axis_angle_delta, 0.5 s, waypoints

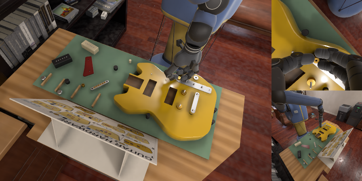R 618 171 62, 0 0 -100, -80 60 0, 2, tips 0 -16 159, 15 5 157, -15 13 161. Base. Camera 1154 244 716, -47 -24 -85, -56 82 8

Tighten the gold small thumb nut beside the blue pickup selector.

position: 0.3 -0.3 0.1; rotation: -0.02 0.00 1.00 41.6; gripper: 1.3; thumb: 0.0 -0.6 0.0; index: 0.0 0.6 0.0; middle: 0.0 0.5 0.0
base: 0.0 0.0 0.0
